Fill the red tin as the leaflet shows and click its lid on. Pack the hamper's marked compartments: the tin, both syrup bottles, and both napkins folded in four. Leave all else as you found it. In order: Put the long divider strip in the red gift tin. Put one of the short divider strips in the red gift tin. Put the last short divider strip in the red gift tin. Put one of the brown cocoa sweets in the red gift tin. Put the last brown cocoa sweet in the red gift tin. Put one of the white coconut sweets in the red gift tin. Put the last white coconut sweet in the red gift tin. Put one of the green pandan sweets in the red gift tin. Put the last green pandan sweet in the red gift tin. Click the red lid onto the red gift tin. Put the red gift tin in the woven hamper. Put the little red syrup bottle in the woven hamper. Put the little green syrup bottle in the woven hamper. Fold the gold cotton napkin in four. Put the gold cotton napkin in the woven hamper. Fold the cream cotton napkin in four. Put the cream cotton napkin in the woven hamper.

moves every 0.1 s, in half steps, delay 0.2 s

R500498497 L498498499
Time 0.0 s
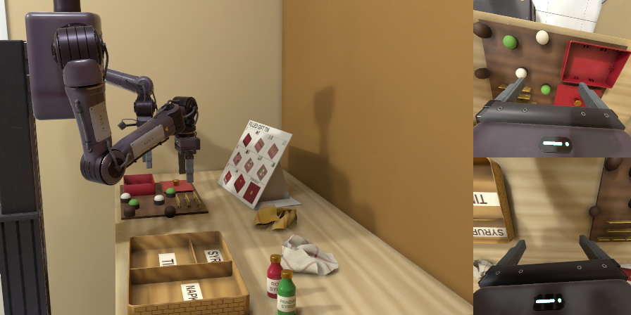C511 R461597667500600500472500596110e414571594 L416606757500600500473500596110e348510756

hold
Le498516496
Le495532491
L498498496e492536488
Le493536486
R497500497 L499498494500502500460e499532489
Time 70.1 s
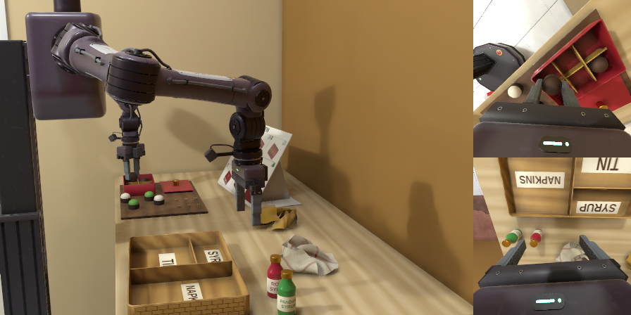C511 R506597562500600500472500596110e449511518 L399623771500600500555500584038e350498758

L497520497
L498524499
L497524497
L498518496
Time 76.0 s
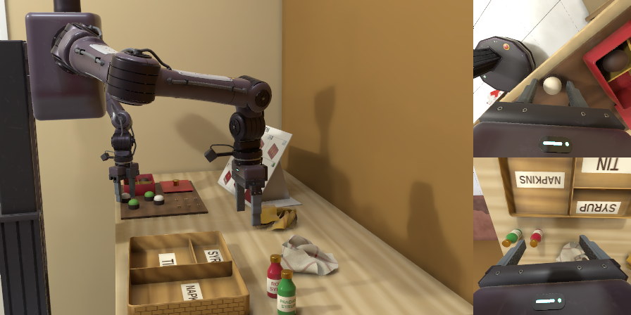C511 R506597562500600500472500596110e449511518 L397635742500600500555500584058e359503760

L498500499500500500497
hold
L498498499500500500497
hold
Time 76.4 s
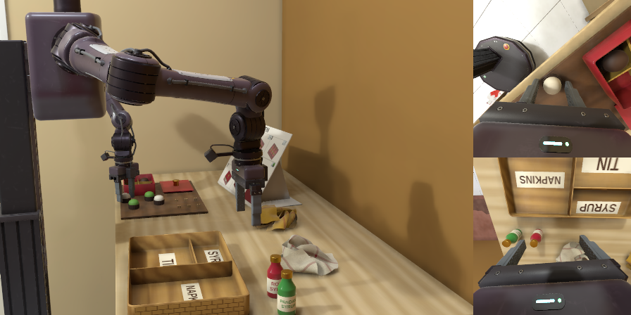C511 R506597562500600500472500596110e449511518 L397636742500600500555500584052e359503760

L500498500500500500497
hold
L497500500500500500497
hold
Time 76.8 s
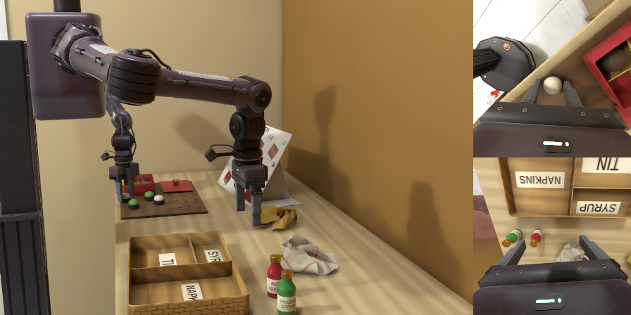C511 R506597562500600500472500596110e449511518 L397635742500600500555500584046e359503760

L498500499500500500497
hold
L498498499501500498497
hold
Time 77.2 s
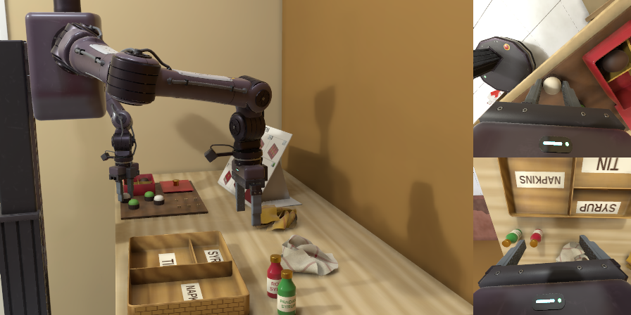C511 R506597562500600500472500596110e449511518 L397635742500600500555500584040e359503760

L497500500500500500500
hold
hold
hold
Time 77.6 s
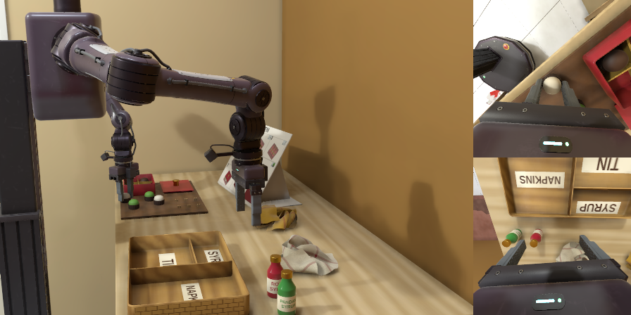C511 R506597562500600500472500596110e449511518 L397636742500600500555500584039e359503760

hold
L498484499
L498466499
L498450499
L497440503
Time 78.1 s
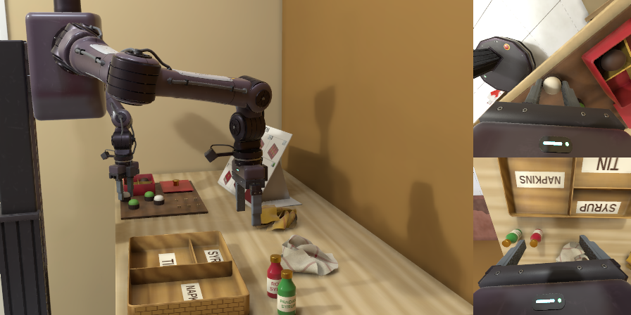C511 R506597562500600500472500596110e449511518 L397632742500600500555500584039e356501759

L497438516
L498444534
L497466560
L495488581
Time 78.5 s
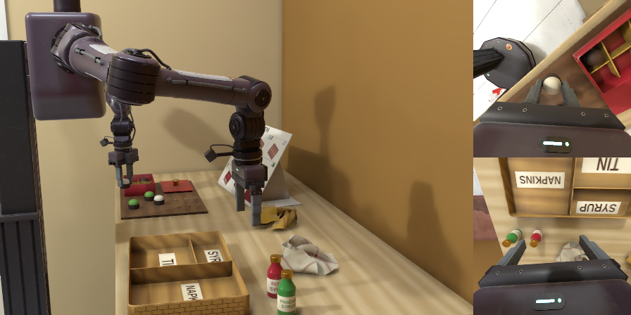C511 R506597561500600500472500596110e449511518 L397621745500600500555500584039e347497757

L496498590
L496500590
L496500590
L494500586
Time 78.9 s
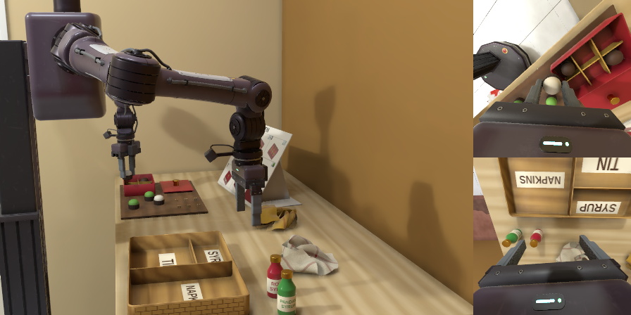C511 R506597562500600500472500596110e449511518 L396618763500600500555500584039e344495755

L495506579
L496514564
L498518537
L498518512
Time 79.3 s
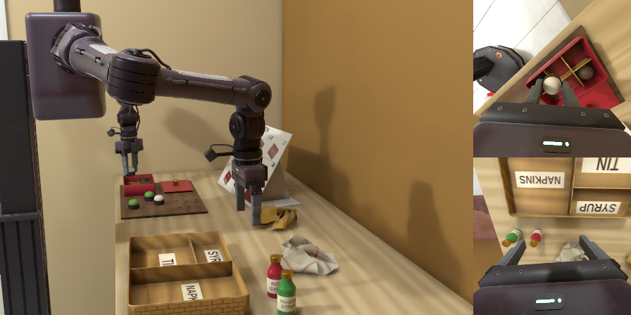C511 R506596562500600500472500596110e449511518 L395619781500600500555500584039e348496757

L497510497
hold
hold
L498498499
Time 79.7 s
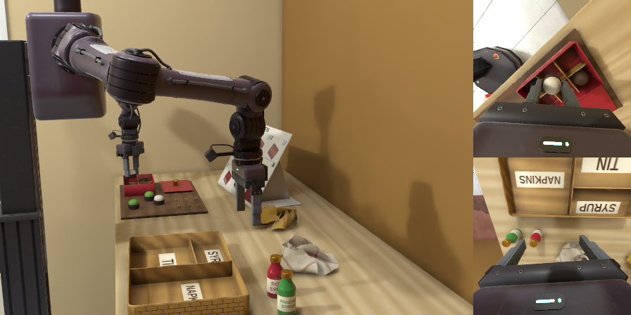C511 R506597562500600500472500596110e449511518 L395622784500600500555500584039e351498758

hold
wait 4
L498504499
L498510499
L498516499
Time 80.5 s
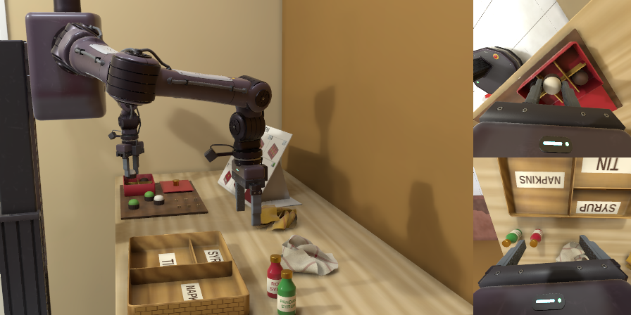C511 R506597562500600500472500596110e449511518 L395622784500600500555500584039e352498758

L498522499
L498524499
L498522499
L500518497
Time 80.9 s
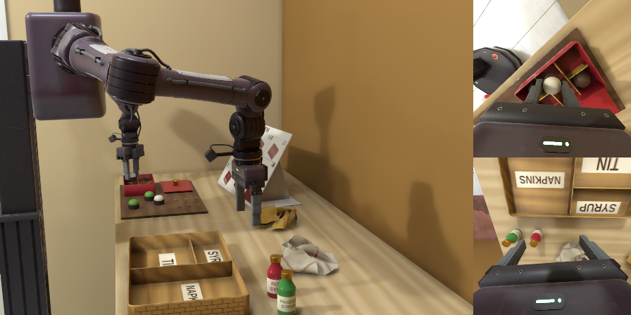C511 R506597562500600500472500596110e449511518 L395626784500600500555500584039e354499759

L498512499
hold
L498500499
hold
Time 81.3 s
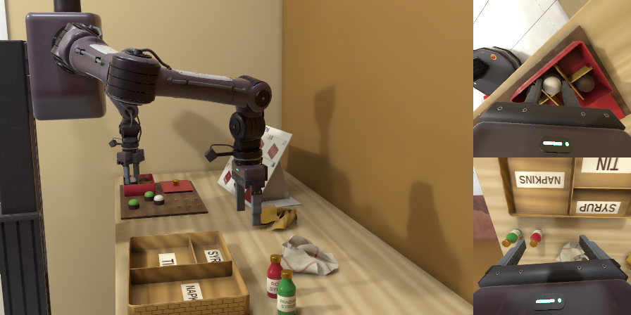C511 R506597562500600500472500596110e449511518 L395630784500600500555500584039e357501760

hold
L498498499500500500505
hold
hold
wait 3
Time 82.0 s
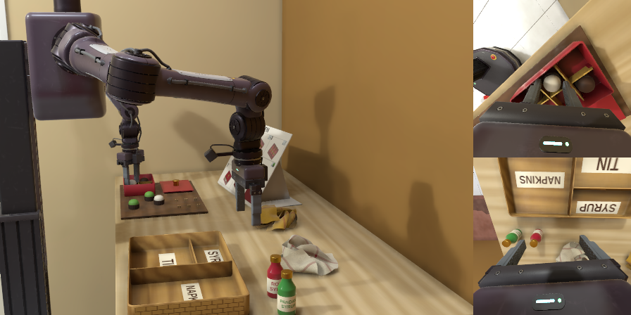C511 R506597562500600500472500596110e449511518 L395631784500600500555500584044e357501760

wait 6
L498486499
L498472499500500500514
L499454494
L506444487
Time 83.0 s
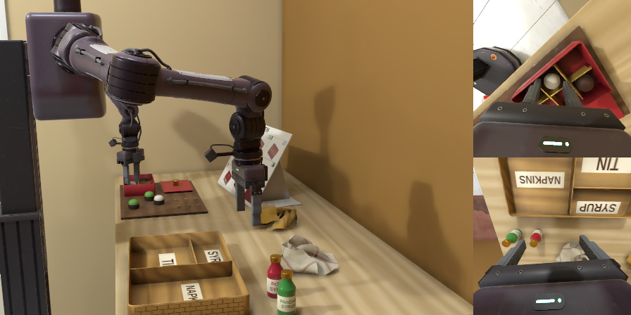C511 R506597562500600500472500596110e449511518 L395628784500600500555500584044e355500759

L526460459
L544484430
L556498417
L556502417
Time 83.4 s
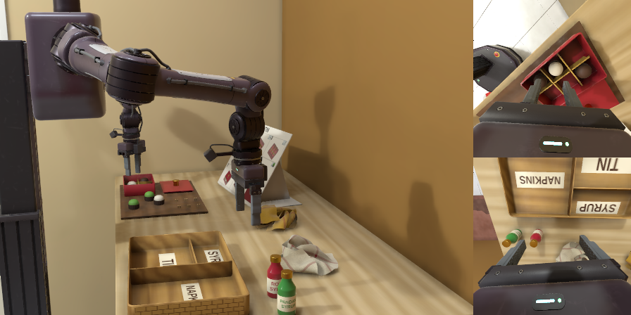C511 R505596562500600500472500596110e449511518 L399620778500600500555500584044e350497758

L553502417
L552500418
L552500418
L552502418
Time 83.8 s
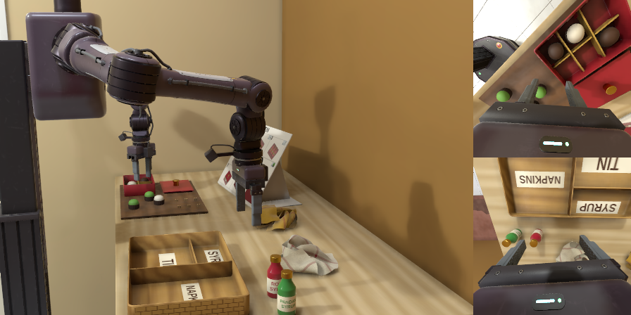C511 R506597562500600500472500596110e449511518 L412620760500600500555500584058e356499759

L555502418e564520511
L552504421e572518507
L541516438e566522502
L526530456
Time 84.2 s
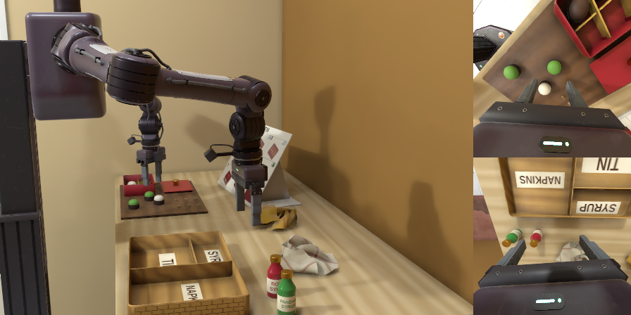C511 R506597562500600500472500596110e449511518 L425621740500600500555500584058e371505762

L512532479
L502526494
L497514500
hold
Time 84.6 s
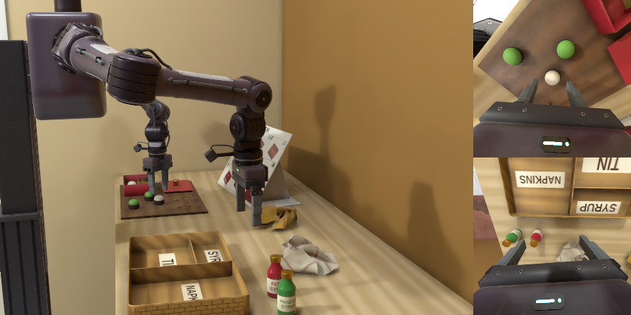C511 R506597561500600500472500596110e449511518 L429627734500600500555500584058e379509761

L497500500
hold
hold
hold
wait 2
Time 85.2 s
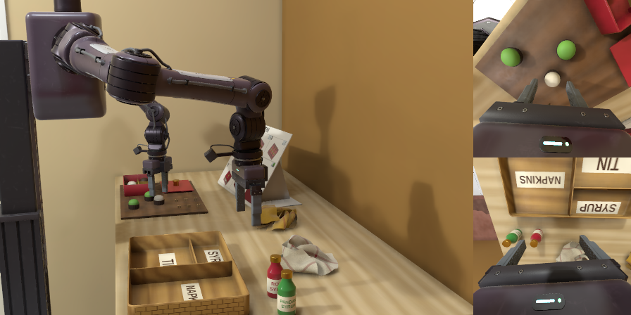C511 R506597562500600500472500596110e449511518 L429628734500600500555500584058e379509761

L497498500
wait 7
L499508502
L499518502
L498522499
L498522499
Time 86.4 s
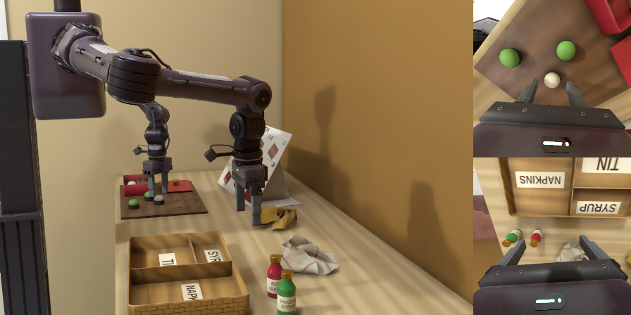C511 R506597561500600500472500596110e449511518 L429630735500600500555500584058e380510761

L498520499
L498518499
L497510500
hold
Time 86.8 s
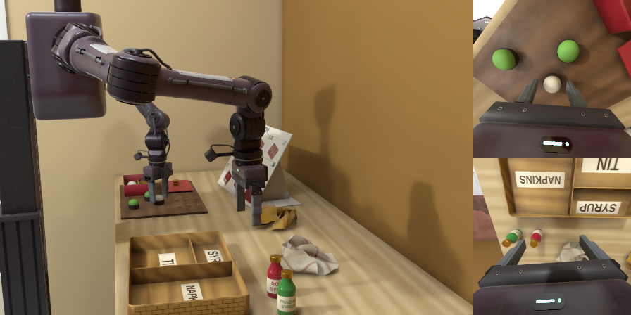C511 R506597562500600500472500596110e449511518 L429634734500600500555500584058e382512761

L497500500
L498500499
L498500499500500500497
L498498499500500500496
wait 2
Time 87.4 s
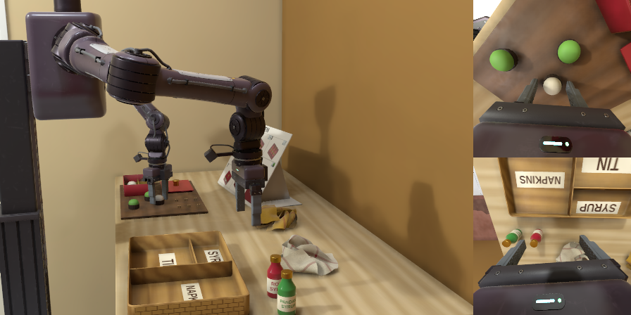C511 R506597561500600500472500596110e449511518 L429636734500600500555500584058e383513760

L499500502500500500497
hold
L498498499500500500497
L498498499
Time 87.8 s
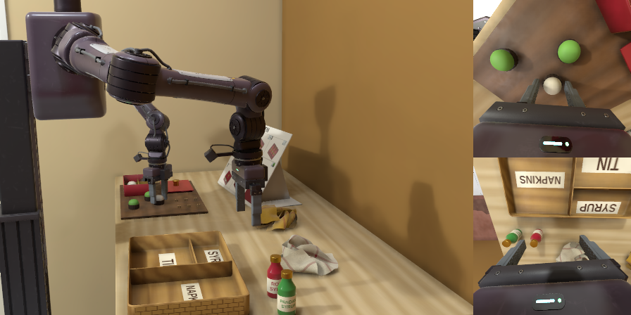C511 R506597561500600500472500596110e449511518 L429635734500600500555500584051e383513760

L497498500501500498497
L497500500
L497500500500500500497
hold
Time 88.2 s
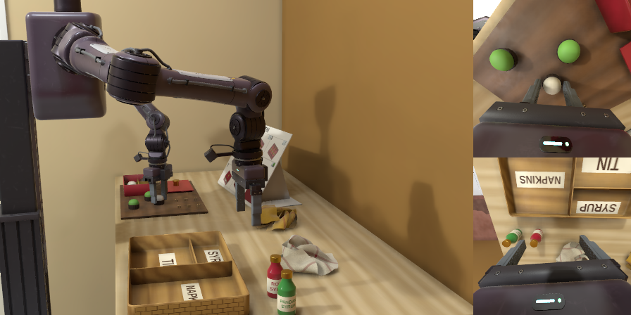C511 R506597561500600500472500596110e449511518 L429635734500600500555500584045e382513760

L500498500500500500497
hold
L498498499498500499497
hold
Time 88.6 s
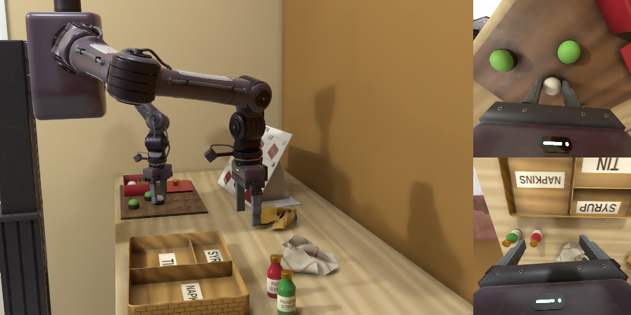C511 R506597562500600500472500596110e449511518 L429635734500600500555500584039e382513760

L497500500500500500500
hold
hold
hold
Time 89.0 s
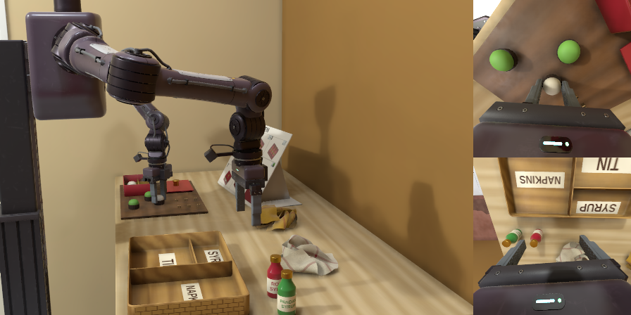C511 R506597562500600500472500596110e449511518 L429635734500600500555500584039e382513760

L498486499
L498468499
L497452500
L497442503
L494438511
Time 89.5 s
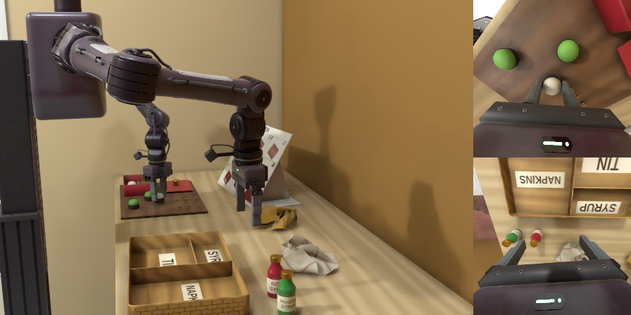C511 R506597562500600500472500596110e449511518 L429632734500600500555500584039e381511761

L488442524
L479464547
L471484570
L466496579
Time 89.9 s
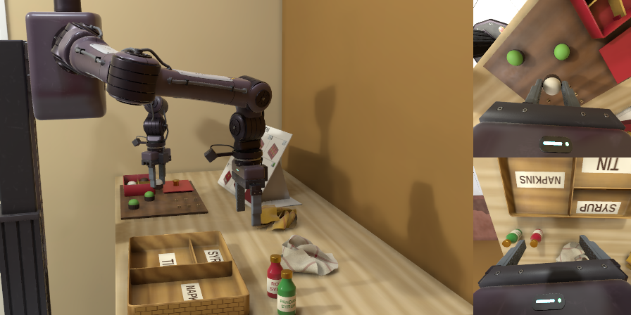C511 R506597561500600500472500596110e449511518 L427618738501600500555500584039e370504762

L465500580
L465500577
L466498579
L466498579
